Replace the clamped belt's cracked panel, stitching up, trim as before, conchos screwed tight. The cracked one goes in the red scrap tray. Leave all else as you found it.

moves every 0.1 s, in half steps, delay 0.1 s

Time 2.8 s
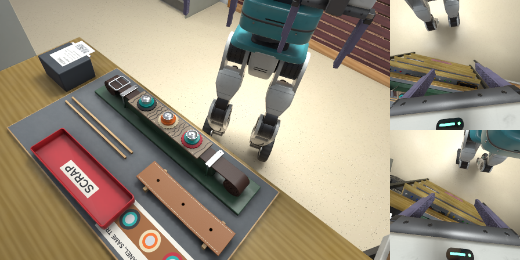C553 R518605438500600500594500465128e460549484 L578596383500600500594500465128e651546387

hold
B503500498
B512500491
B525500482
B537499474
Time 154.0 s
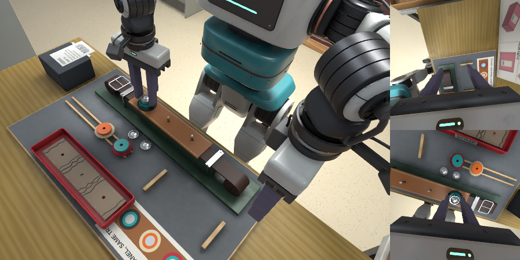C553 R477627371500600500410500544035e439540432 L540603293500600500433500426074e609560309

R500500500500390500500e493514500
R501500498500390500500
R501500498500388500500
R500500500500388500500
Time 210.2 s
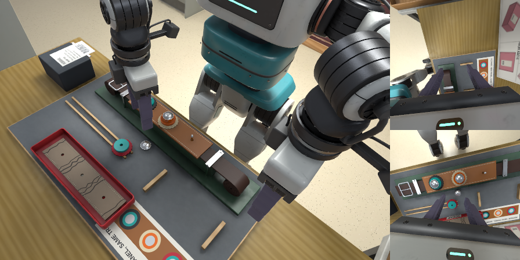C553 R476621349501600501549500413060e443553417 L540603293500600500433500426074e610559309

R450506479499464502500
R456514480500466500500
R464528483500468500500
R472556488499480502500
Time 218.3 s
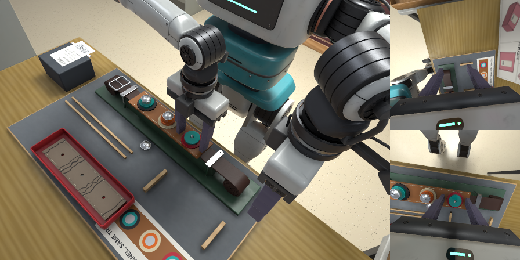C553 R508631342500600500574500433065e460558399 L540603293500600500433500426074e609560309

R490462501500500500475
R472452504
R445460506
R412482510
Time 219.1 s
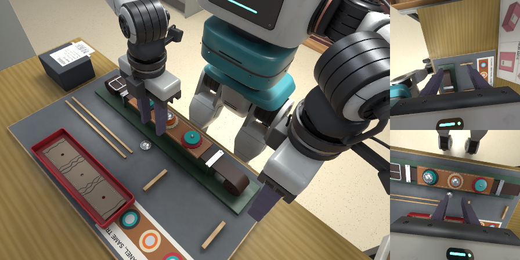C553 R482624346500600500574500433040e448555411 L540603293500600500433500426074e609560309

R478580501e491530504
R493558500e497526498
R500534500
R502518501
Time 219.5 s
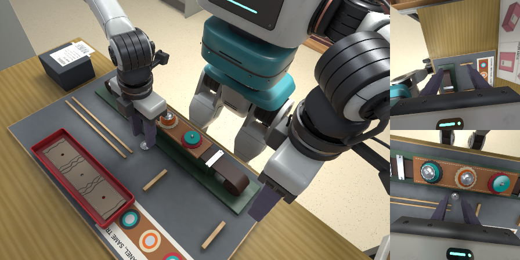C553 R478639346500600500574500433040e445563413 L540603293500600500433500426074e609560309

hold
hold
hold
R500514500
R500530500
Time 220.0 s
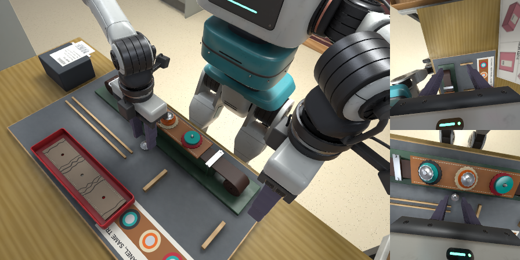C553 R478640346500600500574500433040e445563413 L540603293500600500433500426074e609560309

R500534500
R500526500
R500514500
hold
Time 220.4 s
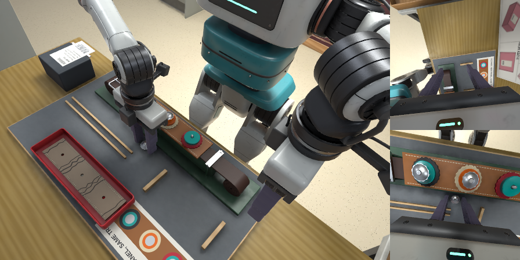C553 R478646346500600500574500433040e445566412 L540603293500600500433500426074e609560309

hold
R500500500500500500479
hold
hold
hold
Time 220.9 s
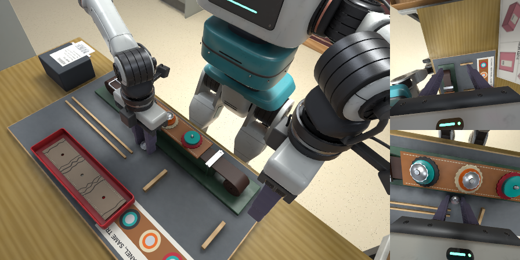C553 R478647346500600500574500433026e445566412 L540603293500600500433500426074e609560309

hold
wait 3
R500486500
R500470500
R500454500500492500500
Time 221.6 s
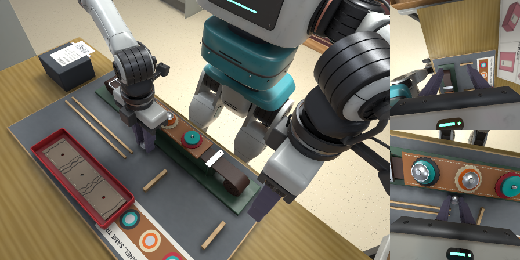C553 R478645346500600500574500433025e445566412 L540603293500600500433500426074e609560309

R500446500500482500500
R500436500500474500500
R502434501501468498500
R507438500501464498500
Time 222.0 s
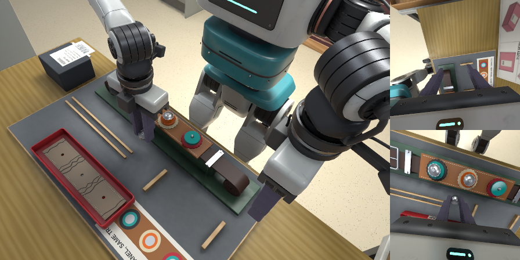C553 R478632346500600500583500445025e444561413 L540603293500600500433500426074e609560309

R515448498500462500500
R531458495500464500500
R544472494502464501500
R554484493502464501500
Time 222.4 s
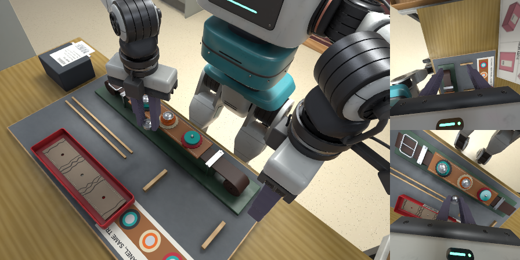C553 R483622345501600500595499470025e446556412 L540603293500600500433500426074e609560309

R563494492500464500500
R568498492498464499500
R570500493498464499500
R568502492498464499500
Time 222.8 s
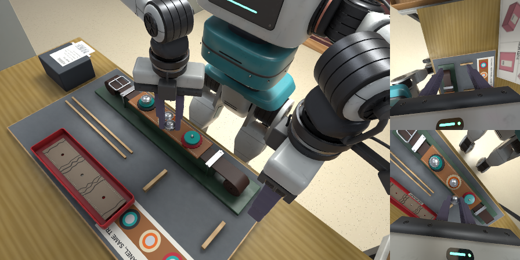C553 R496620344500600500600500497025e453555406 L540603293500600500433500426074e609560309

R562504491500466500500
R541510494500478500500
R520514498500490500500
R505512499
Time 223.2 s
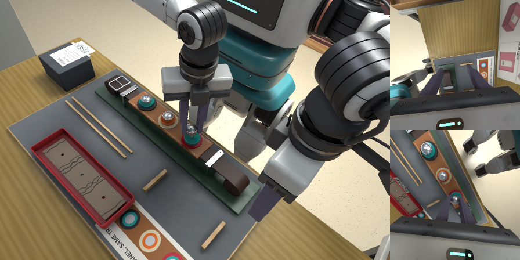C553 R508622342500600500598500518025e460556400 L540603293500600500433500426074e609560309

R503508499
hold
hold
hold
R500506500
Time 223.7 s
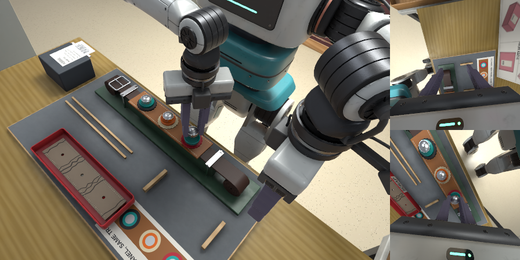C553 R508624342500600500598500518025e460557400 L540603293500600500433500426074e609560309

R501512498
R500516500
R500514500500508500500
R498508499500544500500e498494503
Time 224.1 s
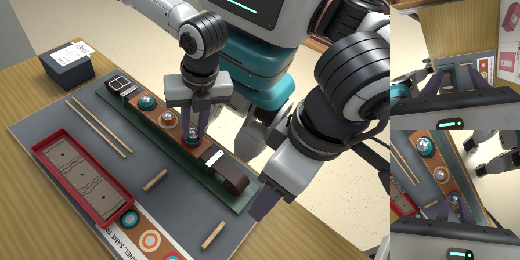C553 R508626342500600500598500518025e460558399 L540603293500600500433500426074e609560309

R500504500500584500500e501486503
R500502500501604498500
R500502500501608498500
R500502500500608500500
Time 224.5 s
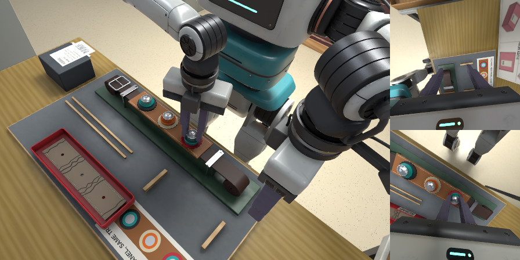C553 R508627342500600500590500457025e460556400 L540603293500600500433500426074e609559309

R500502500498608499500
R500502500498608499500
R500502500500608500500e503484502
R500502500500608500500
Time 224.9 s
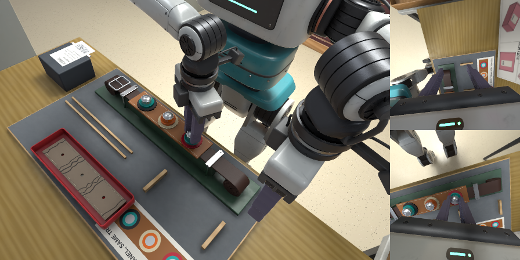C553 R508627342500600500531500405025e461554400 L540603293500600500433500426074e609560309

R500502500500608500500
R500502500500608500500
R500502500500608500500e507478504
R500502500500608500500
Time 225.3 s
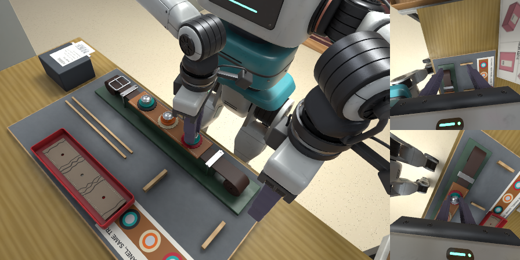C553 R508627342500600500452500412025e462550400 L540603293500600500433500426074e610559309

R500502500500608500500
R500502500500608500500
R500502500500608500500
R500502500500608500500
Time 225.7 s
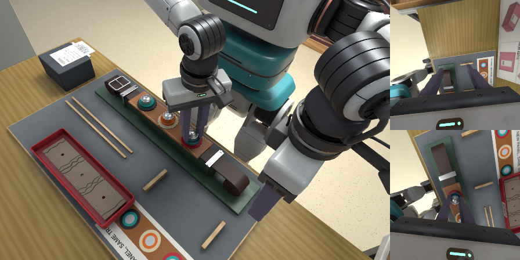C553 R508627342500600500403500474025e463546401 L540603293500600500433500426074e609560309

R500502500500608500500
R500502500500608500500
R500502500502608501500e521472501
R500502500502608501500
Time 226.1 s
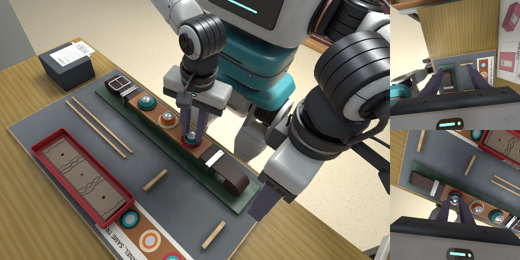C553 R508627342500600500415500552025e465542402 L540603293500600500433500426074e609560309

R500502500500608500500
R500502500500608500500
R500502500502608501500
R500502500502608501500
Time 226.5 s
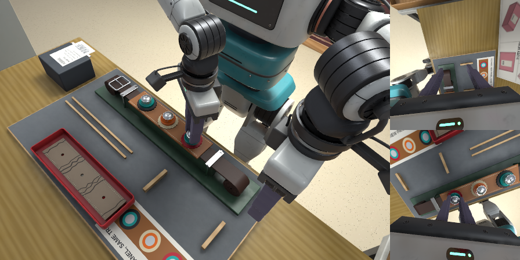C553 R508627342500600500480500598025e470536402 L540603293500600500433500426074e609560309

R500502500502600501500
R500502500502562501500
R500502500502522501500
R500502500502504501500
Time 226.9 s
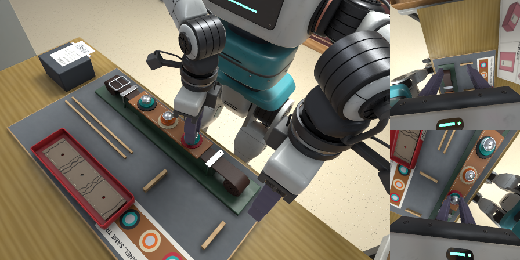C553 R508627342500600500537500593025e474531403 L540603293500600500433500426074e609560309

hold
R500502500502498501510
hold
hold
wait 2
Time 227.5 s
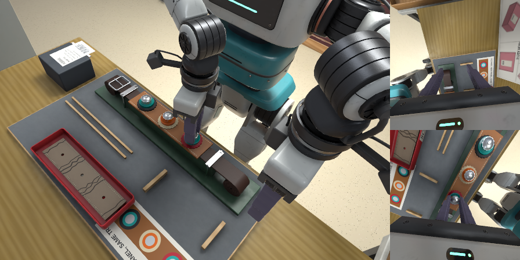C553 R508627342500600500537500593025e474531403 L540603293500600500433500426074e609560309

hold
R500498500500492500500
R500498500500454500500
R500500500500414500500
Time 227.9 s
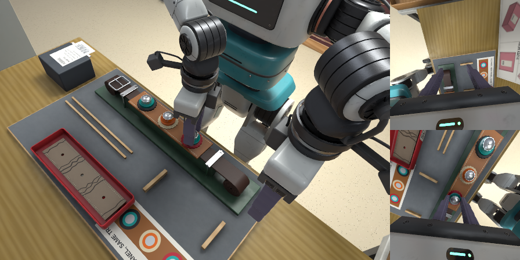C553 R508627342500600500535500594035e474532403 L540603293500600500433500426074e609560309

R500500500500394500500
R500500500500390500500
R500500500500390500500
R500500500500390500500
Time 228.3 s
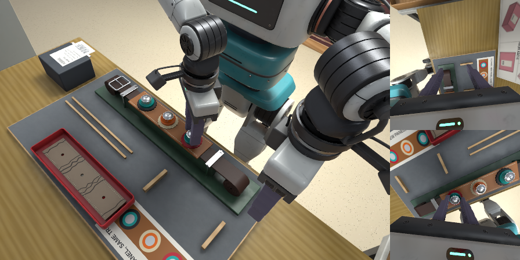C553 R508627342500600500454500589035e468538402 L540603293500600500433500426074e610560309

R498500499500390500500
R500500500500390500500e487518499
R500500500500390500500
R500500500500390500500
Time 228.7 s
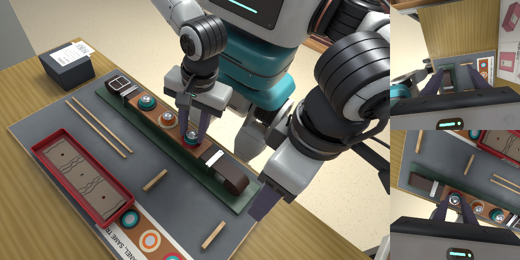C553 R508627342499600500407500537035e466542401 L540603293500600500433500426074e610559309

R500500500500390500500
R500500500500390500500
R500500500500390500500
R500500500501390498500
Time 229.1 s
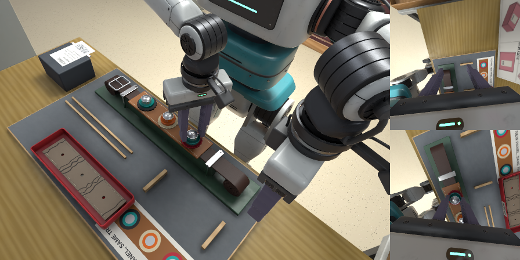C553 R508627342500600499410499456035e463547401 L540603293500600500433500426074e610559309

R500500500501390498500
R500500500500390500500e497512498
R502500501500388500500
R500500500500388500500
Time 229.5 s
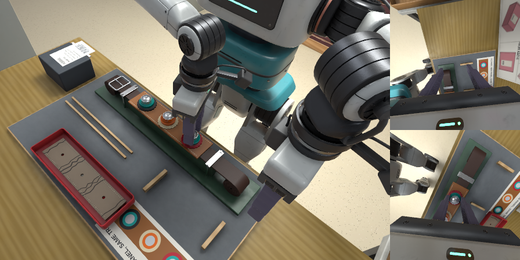C553 R508627342501600500471500404035e461551401 L540603293500600500433500426074e610559309

R498500499500390500500
R500500500500390500500
R500500500500390500500
R500500500500390500500
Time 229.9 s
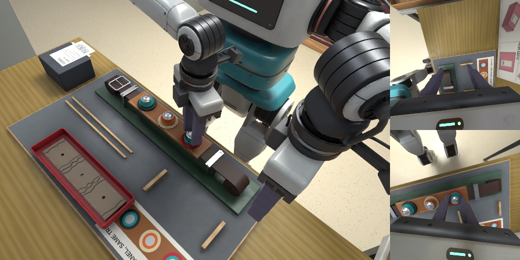C553 R508627342501600500552500415035e460555400 L540603293500600500433500426074e610559309

R500500500500390500500
R500500500500398500500
R500500500500436500500
R500500500500476500500
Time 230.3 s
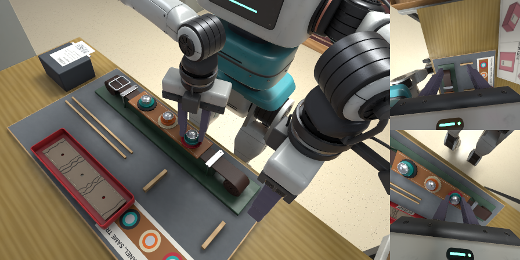C553 R508627342501600500598499478035e460558400 L540603293500600500433500426074e610559309

R500500500
R500500500499502502484
hold
R500500500500500500500
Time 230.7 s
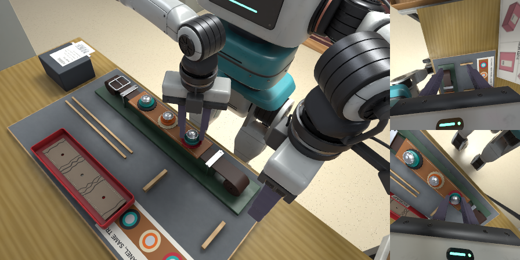C553 R508627342500600500599500488035e460558400 L540603293500600500433500426074e610559309

R500500500
hold
hold
R500500500500508500500
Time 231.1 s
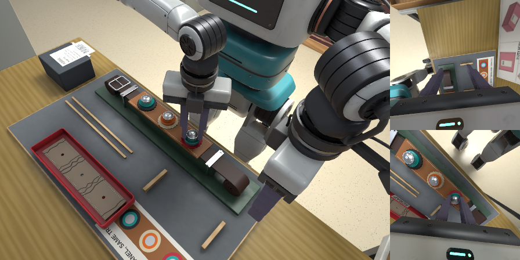C553 R508627342500600500599500488027e460558400 L540603293500600500433500426074e610559309

R500500500500546500500e501488503
R500500500500588500500
R500500500500606500500
R500500500500610500500
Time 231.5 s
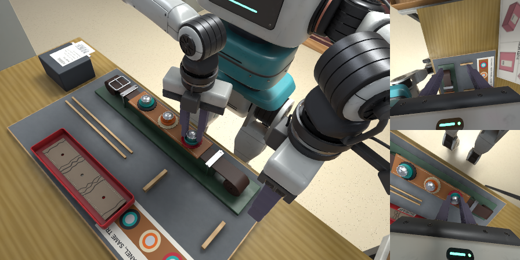C553 R508627342500600500585500447027e460556400 L540603293500600500433500426074e610559309

R500500500500610500500
R500500500500610500500
R500500500500610500500e505480503
R500500500500610500500
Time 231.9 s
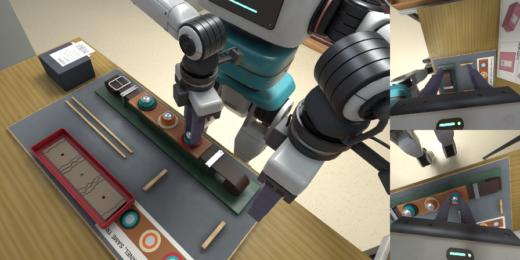C553 R508627342500600500529500404027e461554400 L540603293500600500433500426074e610559309

R500500500500610500500
R500500500500610500500
R500500500500612500500
R500500500500612500500
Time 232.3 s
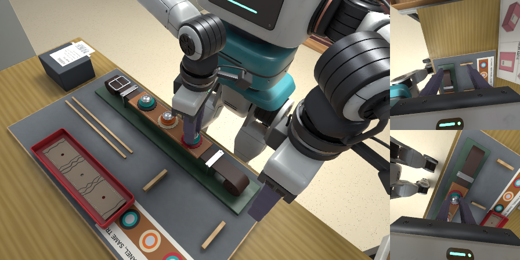C553 R508627342500600500449500414027e462550401 L540603293500600500433500426074e609560309

R500500500500610500500
R500500500500610500500e512472503
R500500500500610500500
R500500500500610500500
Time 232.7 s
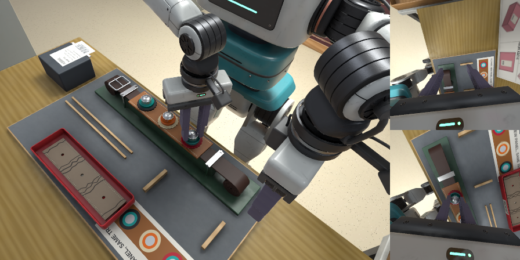C553 R508627342500600500402500480027e464545401 L540603293500600500433500426074e609560309

R500500500500610500500
R500500500500610500500
R500500500500610500500
R500500500500610500500
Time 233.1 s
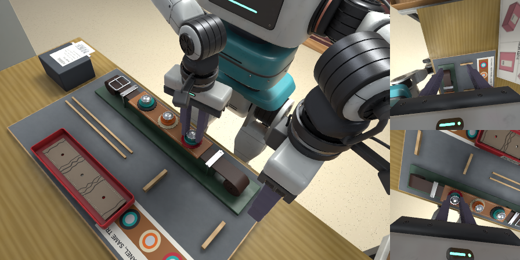C553 R508627342500600500419500558027e466540402 L540603293500600500433500426074e609560309

R500500500500610500500
R500500500500612500500
R500500500500612500500
R500500500500602500510e528472503
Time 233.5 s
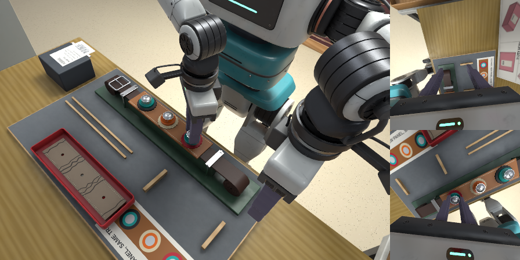C553 R508627342500600500489500599027e470535402 L540603293500600500433500426074e609560309

R500500500500564500508
hold
hold
hold
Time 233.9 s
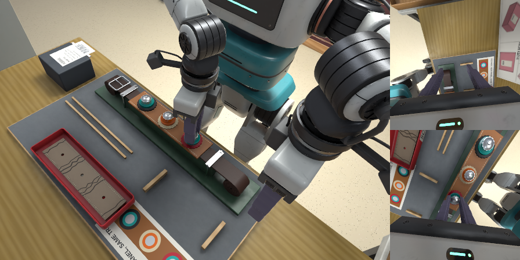C553 R508627342500600500537500593030e474531403 L540603293500600500433500426074e609560309

hold
hold
hold
R500500500500454500500
R500500500500408500500
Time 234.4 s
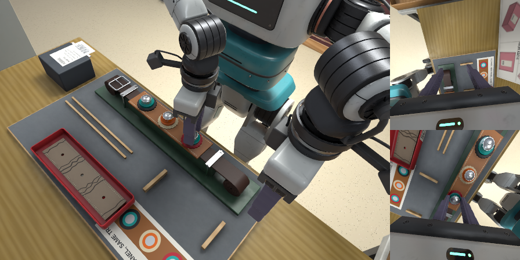C553 R508627342500600500533500594035e473532403 L540603293500600500433500426074e609560309

R498500499500392500500
R498500499500390500500
R500500500500390500500
R500500500500390500500
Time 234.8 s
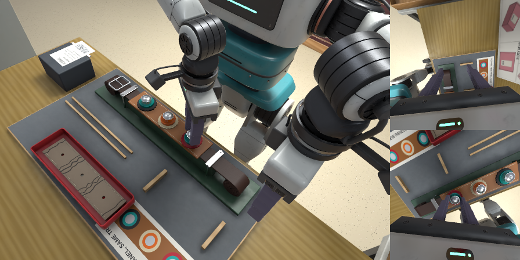C553 R508627342500600500464500593035e469537402 L540603293500600500433500426074e609560309

R500500500500390500500
R500500500500390500500
R500500500500390500500
R500500500500390500500
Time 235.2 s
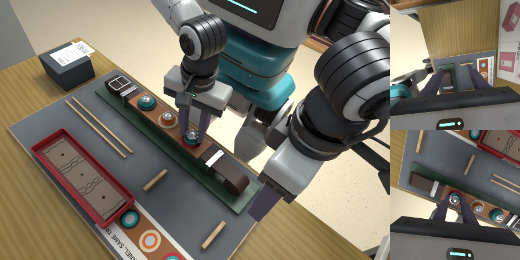C553 R508627342500600500407500536035e465543401 L540603293500600500433500426074e609560309

R500500500500390500500e491516499
R500500500500390500500
R500500500500390500500
R500502500500390500500
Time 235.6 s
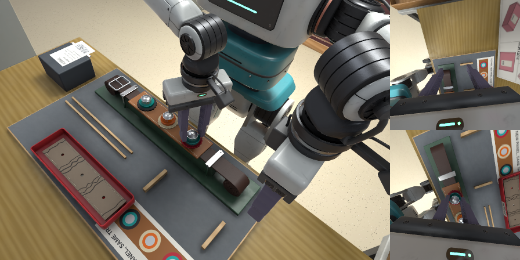C553 R508627342500600500410500456035e463547401 L540603293500600500433500426074e609560309

R500500500500390500500
R500500500500390500500
R500500500501390498500
R500500500500390500500e497512498
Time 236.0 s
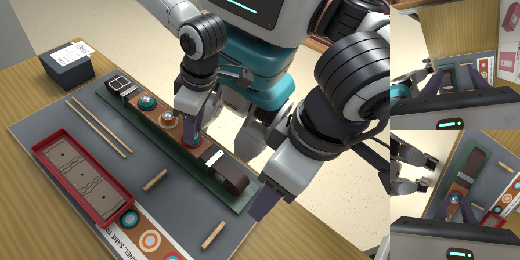C553 R508627342500600499472499404035e461551400 L540603293500600500433500426074e609560309

R500500500500390500500
R502500501500390500500
R500500500500390500500
R500500500500388500500
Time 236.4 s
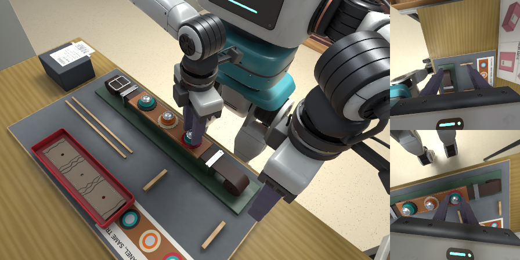C553 R508627342500600500552500414035e460555400 L540603293500600500433500426074e609560309

R500500500500390500500
R500500500500398500500
R500500500502436501500
R500500500500476500500
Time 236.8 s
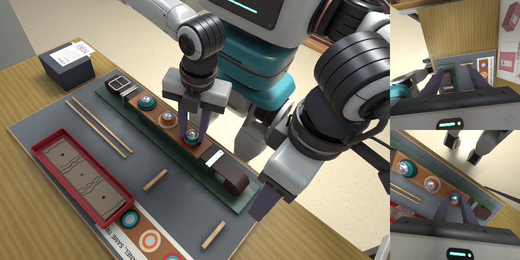C553 R508627342501600500598499478035e460558400 L540603293500600500433500426074e609560309

hold
R500500500500500500484
hold
hold
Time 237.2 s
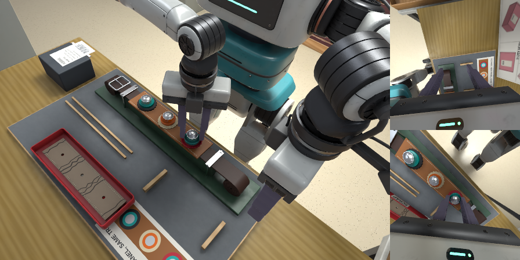C553 R508627342501600500599499489033e460558400 L540603293500600500433500426074e609560309

hold
R500500500500508500500
R500500500500548500500e502488501
R500500500500588500500
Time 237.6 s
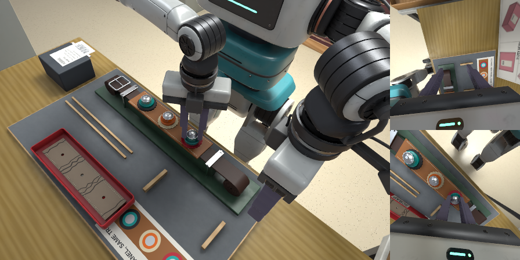C553 R508627342501600500599499487026e460558400 L540603293500600500433500426074e609560309

R500500500500606500500
R500500500500610500500
R500500500500610500500
R500500500500610500500
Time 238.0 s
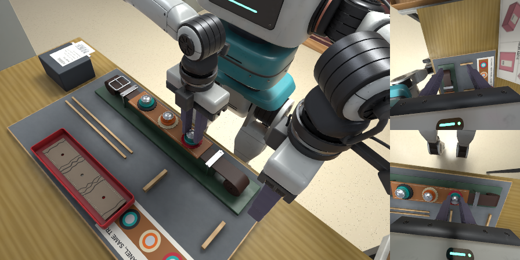C553 R508627342501600500565499424026e460555400 L540603293500600500433500426074e609559309

R500500500502610501500
R500500500502610501500e509478501
R500500500500612500500
R500500500500612500500
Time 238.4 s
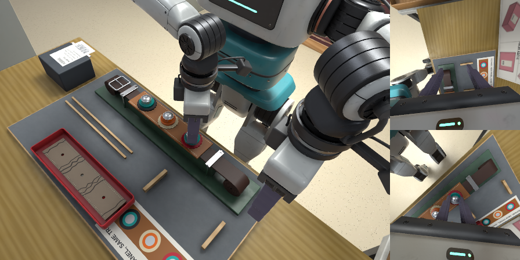C553 R508627342500600500488500401026e461552400 L540603293500600500433500426074e609560309

R500500500500610500500
R500500500500610500500
R500500500500610500500
R500500500500610500500
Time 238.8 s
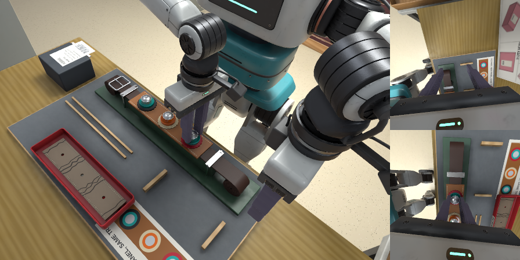C553 R508627342500600499418500442026e462548401 L540603293500600500433500426074e609560309

R500500500500610500500e513476501
R500500500500610500500
R500500500500610500500
R500500500500610500500
